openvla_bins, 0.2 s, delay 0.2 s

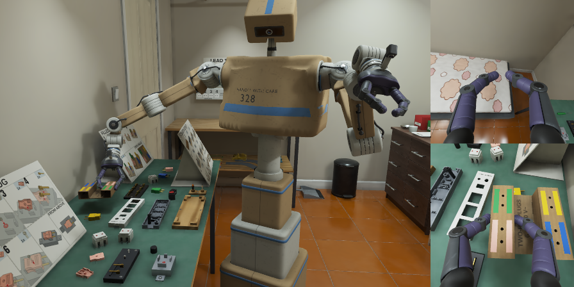R -443 184 1369, 8 84 -54, -100 4 -8, 36, tips 0 -26 146, 0 26 146. L 360 -70 679, -18 64 -75, -97 -23 3, 11, tips 0 14 146, 0 -14 146. Base. Camera 587, 0 -97 -24

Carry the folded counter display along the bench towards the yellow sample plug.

126 143 135 131 134 130 43 128 128 128 128 129 129 128 128 128 128 128 128 23 128 128 128 128 128 128 128 128 128
